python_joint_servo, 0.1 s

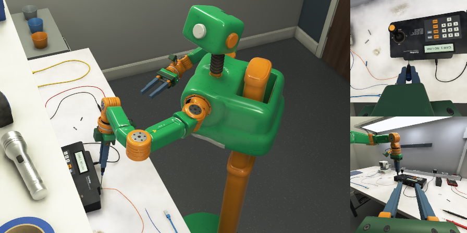R joints 29 78 -64 128 2 22 -122, 316 -40 187, 32 94 -10, 94 -33 -9, 35. L joints 104 69 -102 116 -98 97 -92, 338 303 135, 6 25 -97, 67 -73 -14, 12. Torso joints 781. Camera -225 1249 1353, 23 -70 -68, -94 -35 4
right.servo_j([0.506, 1.354, -1.110, 2.231, 0.042, 0.388, -2.129])
right.gripper.move(0.035)
left.servo_j([1.817, 1.198, -1.783, 2.024, -1.704, 1.685, -1.607])
left.gripper.move(0.012)
torso.move(0.781)

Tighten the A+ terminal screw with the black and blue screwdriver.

left.servo_j([1.814, 1.223, -1.778, 2.026, -1.702, 1.672, -1.573])
left.gripper.move(0.000)
